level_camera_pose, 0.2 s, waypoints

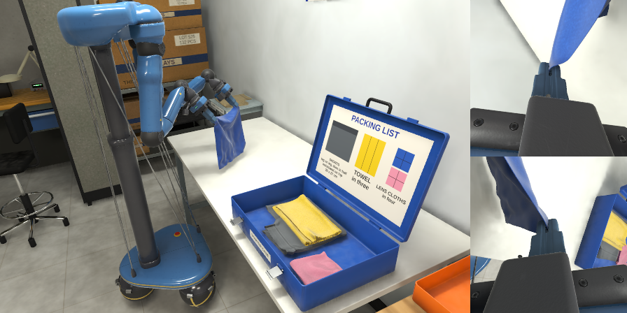R -148 535 1562, 63 78 -2, 69 -57 -44, 2. L -35 533 1787, 63 78 -2, -69 57 44, 2. Base. Camera 850, -3 43 90, 100 7 0
R463634641563578498569443456002 L491633697563578498431557544002 B500500500

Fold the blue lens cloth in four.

R462637640559580498572446457000 L491636697559580497428554544003
